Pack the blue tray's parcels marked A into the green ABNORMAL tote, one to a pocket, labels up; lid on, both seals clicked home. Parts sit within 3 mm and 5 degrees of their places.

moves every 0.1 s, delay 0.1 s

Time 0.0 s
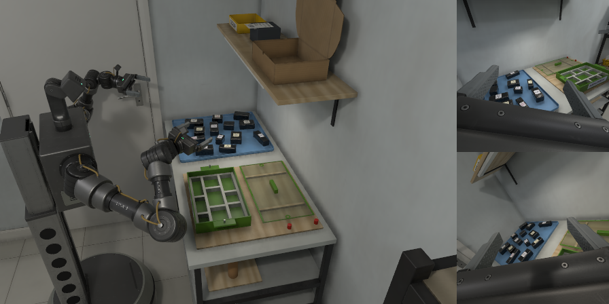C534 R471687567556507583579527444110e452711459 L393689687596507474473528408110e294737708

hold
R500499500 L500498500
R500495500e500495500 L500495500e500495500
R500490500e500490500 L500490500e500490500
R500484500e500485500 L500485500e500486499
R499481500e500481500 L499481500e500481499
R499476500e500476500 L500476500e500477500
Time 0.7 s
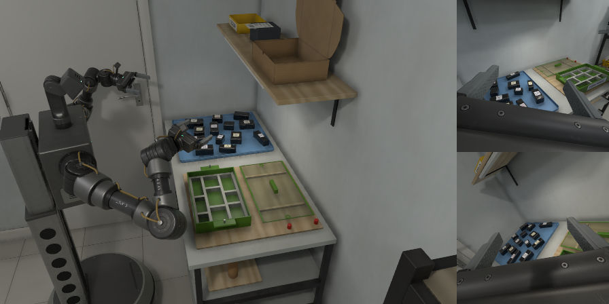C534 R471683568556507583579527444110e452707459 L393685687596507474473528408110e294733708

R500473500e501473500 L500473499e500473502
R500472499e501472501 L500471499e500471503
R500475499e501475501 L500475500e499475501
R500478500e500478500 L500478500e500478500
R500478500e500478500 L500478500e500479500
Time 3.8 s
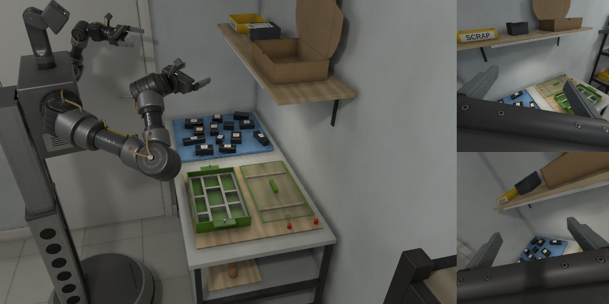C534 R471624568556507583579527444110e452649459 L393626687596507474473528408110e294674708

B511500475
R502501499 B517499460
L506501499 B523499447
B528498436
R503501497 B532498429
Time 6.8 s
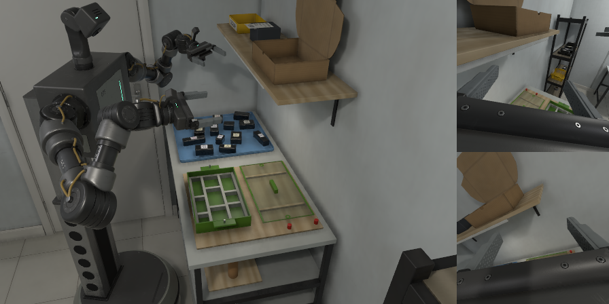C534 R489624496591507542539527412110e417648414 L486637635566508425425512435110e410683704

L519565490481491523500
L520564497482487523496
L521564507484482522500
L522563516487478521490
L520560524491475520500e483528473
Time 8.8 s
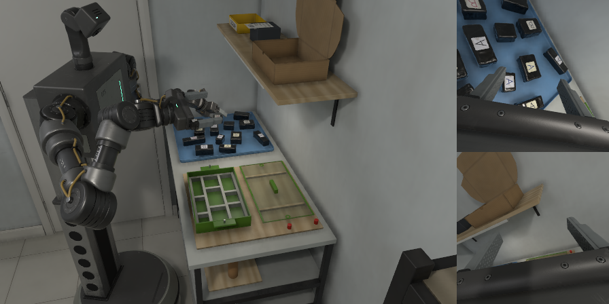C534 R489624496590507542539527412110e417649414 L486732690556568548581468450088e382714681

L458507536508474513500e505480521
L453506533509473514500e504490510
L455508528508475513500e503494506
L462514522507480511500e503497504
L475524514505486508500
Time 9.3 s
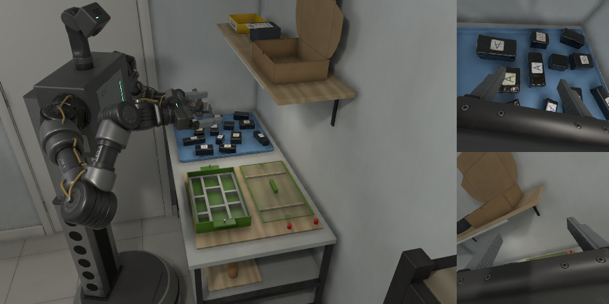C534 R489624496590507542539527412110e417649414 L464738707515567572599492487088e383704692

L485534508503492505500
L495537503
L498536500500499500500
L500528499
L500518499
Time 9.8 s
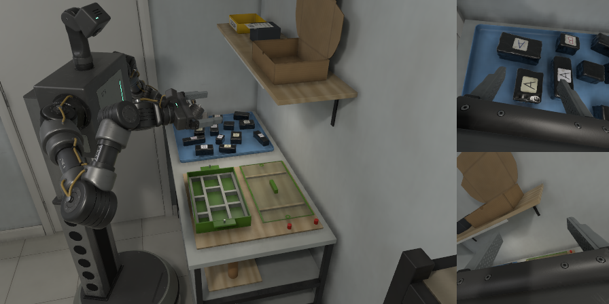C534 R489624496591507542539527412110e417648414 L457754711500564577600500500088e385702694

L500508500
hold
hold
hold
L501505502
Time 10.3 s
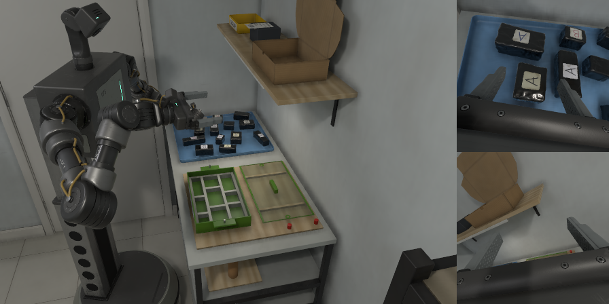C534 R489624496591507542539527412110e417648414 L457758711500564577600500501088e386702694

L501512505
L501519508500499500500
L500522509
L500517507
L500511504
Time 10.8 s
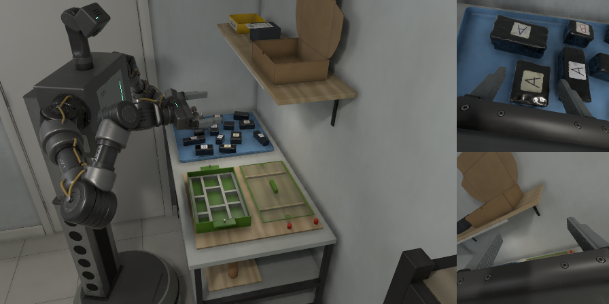C534 R489624496590507542539527412110e417648414 L457767714499564577600500501088e389702694

hold
hold
L500500500
L500501500500500501468
hold
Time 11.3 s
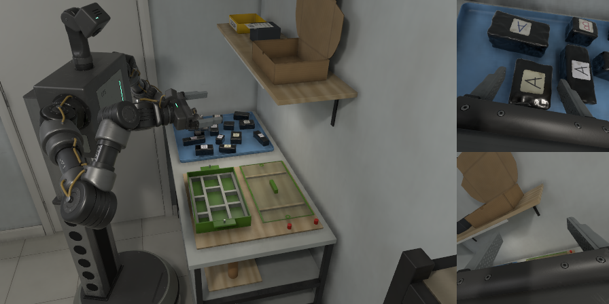C534 R489624496591507542539527412110e417648414 L457768715499564577600500501088e390702694

L500500500500500500500
L500499500
hold
hold
L500500500500500500492
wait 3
L500495499
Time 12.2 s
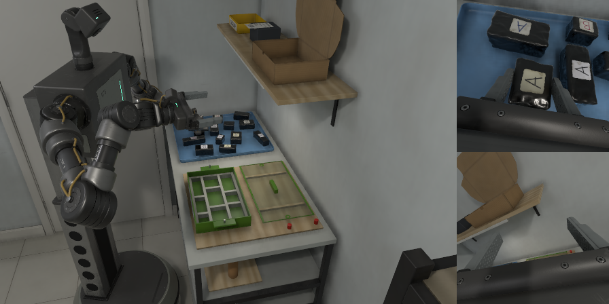C534 R489624496590507542539527412110e417648414 L457768715499564577600500501063e390702694

L500490499
L501481499500502500500
L503474499500505500500
L510467495500510500500
L517466490500516500500
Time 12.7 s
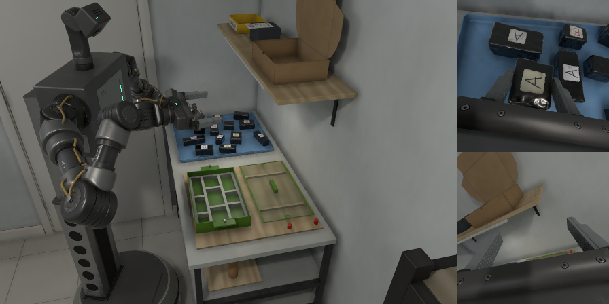C534 R489624496590507542539527412110e417648414 L458760714503565576600500497063e387701695

L527468484501523500500
L534473478501528500500
L539478473500530500500
L540482468499531500500
L538486466499529500500
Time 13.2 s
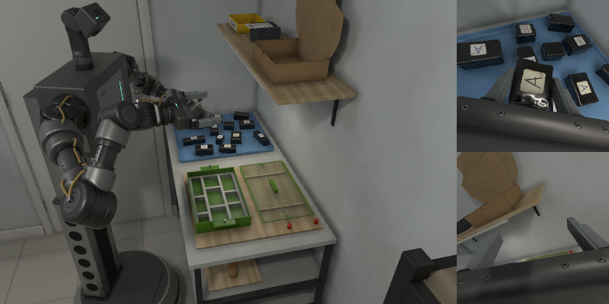C534 R489624496591507542539527412110e417649414 L474746704535564568589501454063e389692702

L535488465499528500500
L533491463499527500500e535457517
L530492461499527500500e529464511
L527493458500529500500e520477506
L525493454500530500500
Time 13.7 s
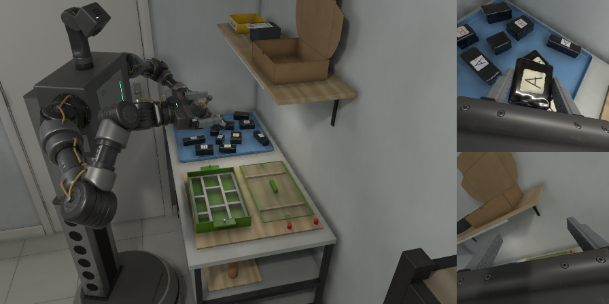C534 R490624496591507542539527412110e417648414 L491740685562565544558501418063e404675710

L523494449499532499500
L520495445499533499500
L515497443499533500500
L510498440500533500500
L504499439499533500500
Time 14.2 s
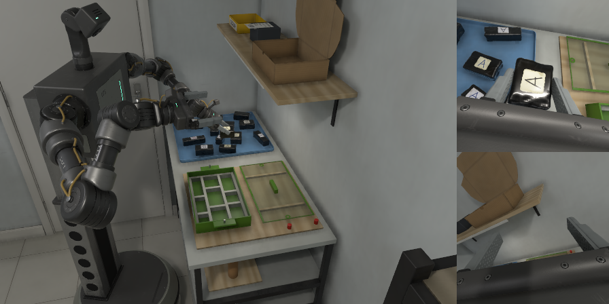C534 R489624496591507542539527412110e417648414 L500738659576565505506501400063e409673709

L499500437499533500500
L494501437499533500500
L489503436499533500500
L484505437499533500500
L480507437500533500500
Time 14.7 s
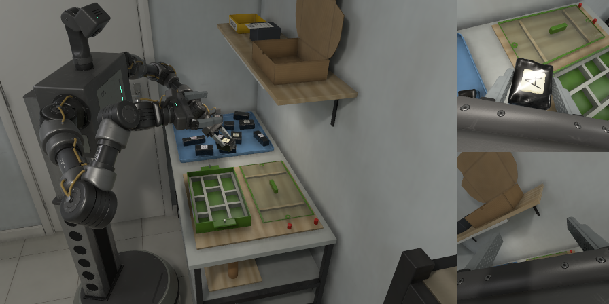C534 R489624496591507542539527412110e417648414 L497739624565565459446500416063e415680704

L477509438500534500500
L475510442499533500500
L474514448499532501500
L474518454500531500500
L479521464500527500500
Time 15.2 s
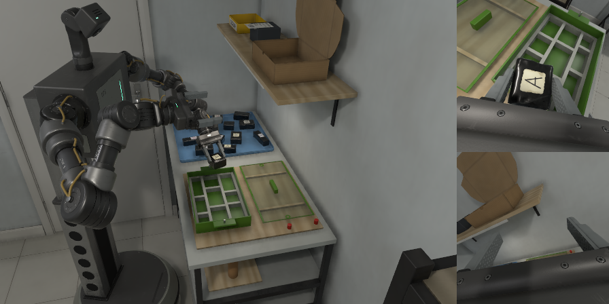C534 R489624496591507542539527412110e417648414 L486745599536564432412500453063e423687697

L483525474500522500500
L489525486500514501500
L494523493500508500500
L498517498
L499511500500501500500
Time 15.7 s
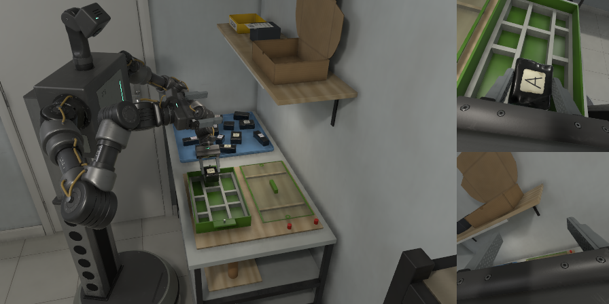C534 R489624496590507542539527412110e417648414 L480756589515564425402500480063e430693687

L500505501
hold
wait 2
L500500500
L500502500
L500504500
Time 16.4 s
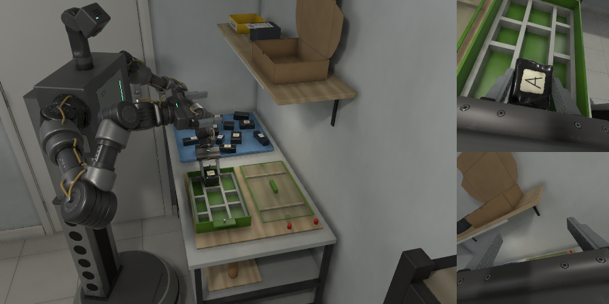C534 R489624496591507542539527412110e417648414 L480758589515564425402500480063e430694686

L500505500
L500506500
L500506500
L500505500
L500505500
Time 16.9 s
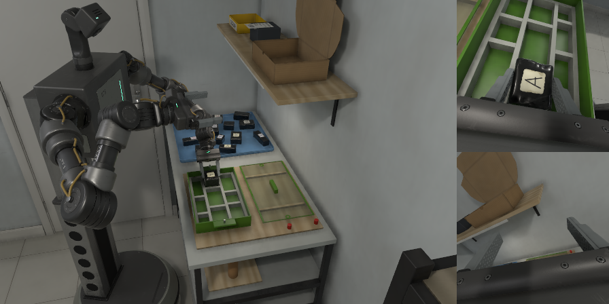C534 R489624496591507542539527412110e417648414 L480761589515564425402500480063e430695685

L500506500
L500506500
L500505500
L500505500
L500506500
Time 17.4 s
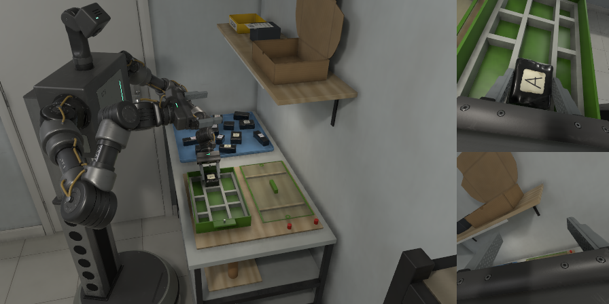C534 R489624496591507542539527412110e417648414 L480764589515564425402500480063e430697684

L500506500
L500505500
hold
L500500500 B500500500
hold
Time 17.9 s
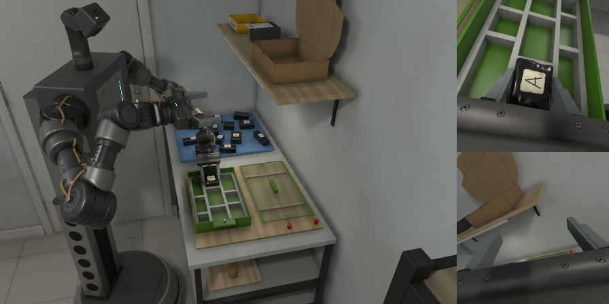C534 R489624496591507542539527412110e417648414 L480766589515564425402500480063e430698683

hold
hold
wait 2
L499500500500500500510
L499500500500500500505
hold
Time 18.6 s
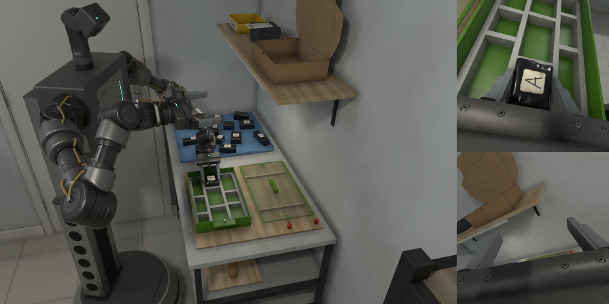C534 R489624496591507542539527412110e417648414 L480766589515564425402500480063e430698684

hold
hold
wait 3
L500495500
L500490500
L501482501
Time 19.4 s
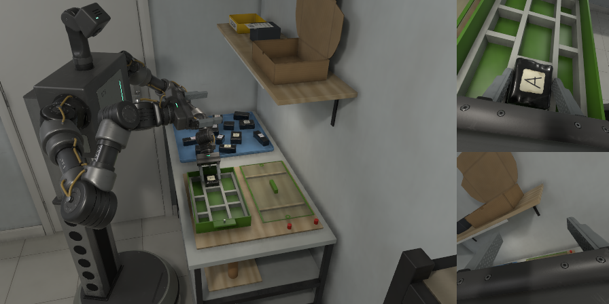C534 R489624496590507542539527412110e417648414 L480765589515564425402500480068e430697684

L502475502500498500503
L506472505500493500500
L510473509499487500506
L518480517499479500500
L526486524499473500503
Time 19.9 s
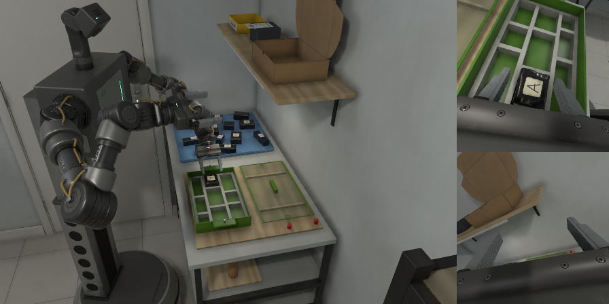C534 R489624496590507542539527412110e417649414 L482754591522564427404500471074e429693689

L532492532499470499500
L535494539499468499500
L536497543500467499500
L536498545500467499505
L535498548500466499500
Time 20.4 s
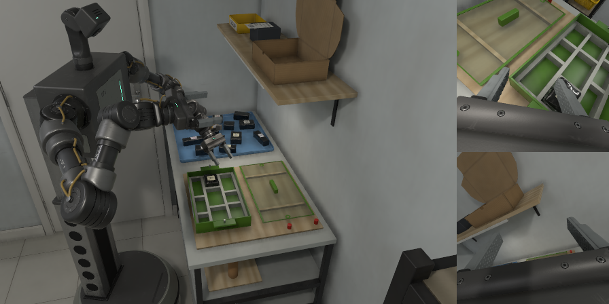C534 R489624496590507542539527412110e417649414 L497749607556563446431500428077e420692694

L532499549500467499500
L529501550500467499500
L526501550500467498504
L522502550500467498500
L519502551501466499500
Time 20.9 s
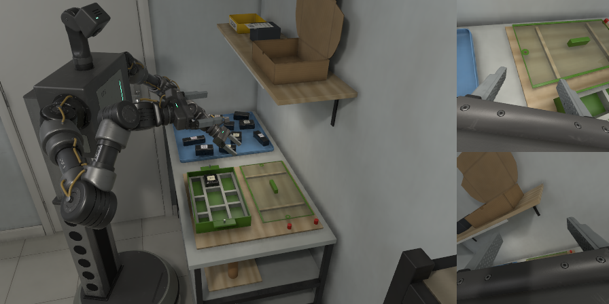C534 R489624496590507542539527412110e417648414 L514748635578561490487500401086e416697692

L515502550501466499500
L511503549501467499500
L506504549501467499500
L503504548501467499500
L499505548501466499500
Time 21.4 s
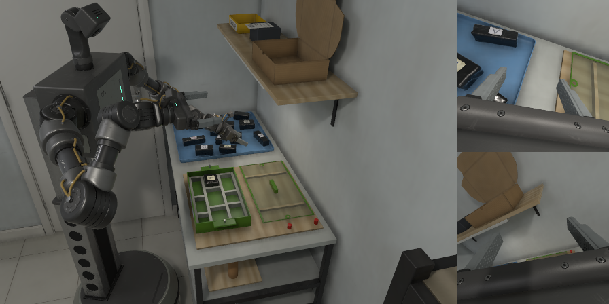C534 R489624496591507542539527412110e417648414 L520750657574560530538500408086e419702686

L497506545501467499500
L493506544502467500500
L491507541502467500500
L488508539502466500500
L487510536502467500500
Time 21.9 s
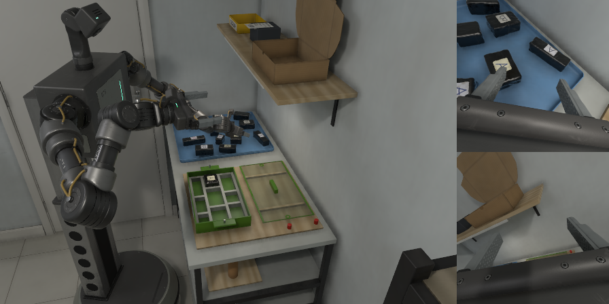C534 R489624496591507542539527412110e417648414 L516753682542559569586500449086e432701678

L487511530501470500500
L489511524501474500500
L493508515501480500500
L495506509501487500500
hold
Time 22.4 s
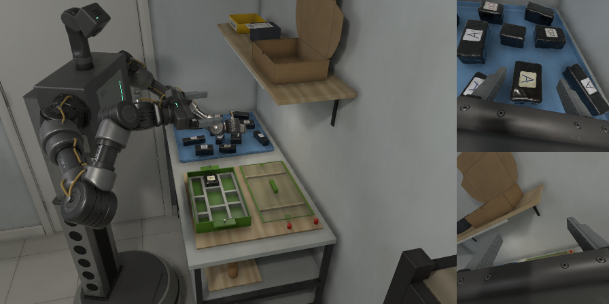C534 R489624496591507542539527412110e417648414 L511758694509558581599500489086e438703669

hold
L500499500500500500500
hold
L500500500
L500503501
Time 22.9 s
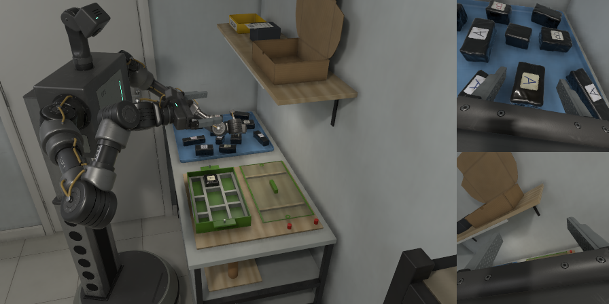C534 R489624496591507542539527412110e417648414 L511758695505557582600500494086e440703667

L500508504
L500515507
L500521510
L500521510
L500515507
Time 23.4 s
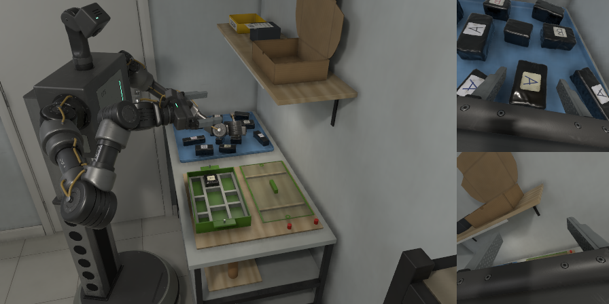C534 R489624496591507542539527412110e417648414 L511765699505557582600500494086e439706662

L499508503500500500500
hold
hold
hold
L500500500500500500470
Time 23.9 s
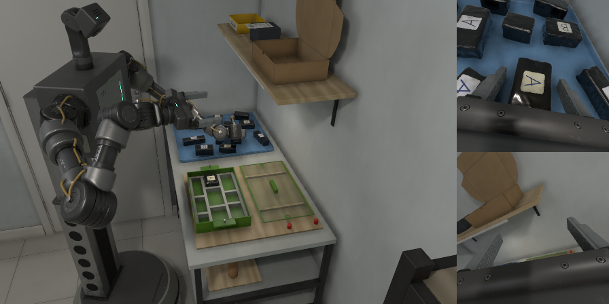C534 R489624496591507542539527412110e417648414 L511768700505557582600500494086e439707661

hold
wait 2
L500499500
hold
L500499500500500500491
L500500500
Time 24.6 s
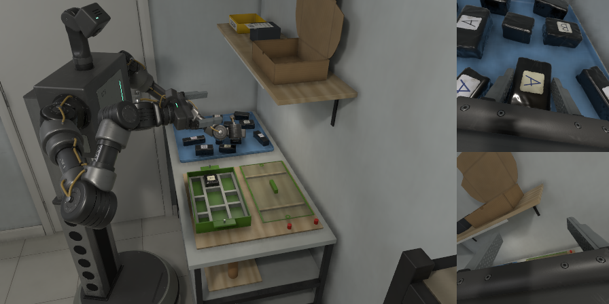C534 R489624496590507542539527412110e417648414 L511768700505557582600500494063e439707661

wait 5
L500495500
L500490500
L500481499500501500500
L501475497500505500500
L502471489500511500500
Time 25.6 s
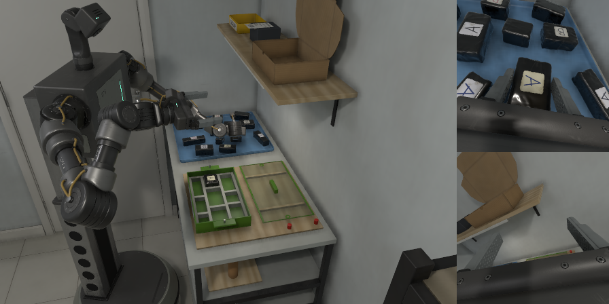C534 R490624496590507542539527412110e417648414 L511763699506557582600500493063e439706664

L501473480500518500500
L500478466500525500500
L500483454500530500500e489483529
L499487442500533500500e497480523
L499489435500534500500
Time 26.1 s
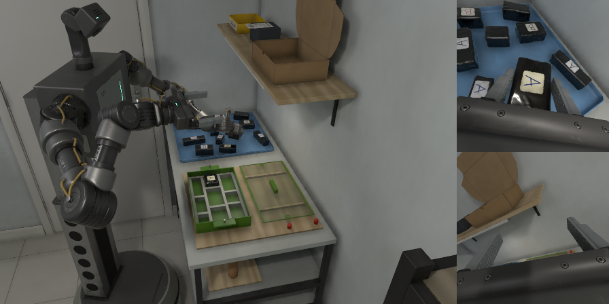C534 R489624496590507542539527412110e417649414 L511752684537557573589500455063e432698681

L497492429500534500500
L497493425500534500500
L496494425500533500500
L495495424499532500500e536475486
L493496422499532500500e537479478
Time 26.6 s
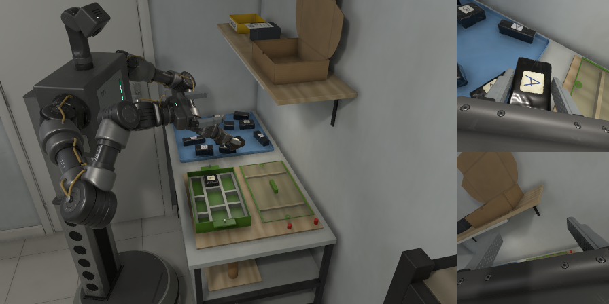C534 R489624496591507542539527412110e417648414 L509748648571557541550500413063e442684685

L492496422500532500500
L492496422500532500500
L492497423500531500500
L490498422500532500500
L490498422500533500500
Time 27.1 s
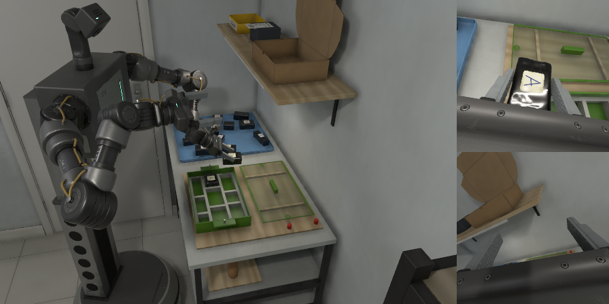C534 R489624496591507542539527412110e417648414 L505746605582557494492501400063e459677671

L489499423499532500500
L488499422499533501500
L487500423500533501500
L487501425500534500500e519489470
L487502427500534500500e520488464
